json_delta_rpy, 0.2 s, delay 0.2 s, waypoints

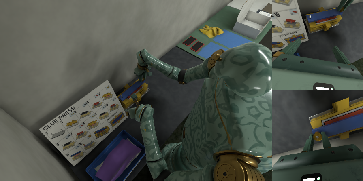R 439 -376 108, 0 -1 -100, 60 80 0, 27. L 414 -87 182, 28 -56 -78, -89 -46 1, 110. Base. Camera 315 383 992, 13 -59 -80, -98 -21 0

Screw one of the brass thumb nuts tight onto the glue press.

{"right": {"position": {"x": -0.6, "y": -0.4, "z": 2.5}, "rotation": {"roll": 0.0, "pitch": 0.0, "yaw": 0.3}, "grip": 0.15}, "left": {"position": {"x": 0.0, "y": -0.1, "z": 0.4}, "rotation": {"roll": 0.3, "pitch": -0.2, "yaw": 0.1}}, "base": {"forward": -0.1, "left": -0.2, "turn_left": 0.0}}
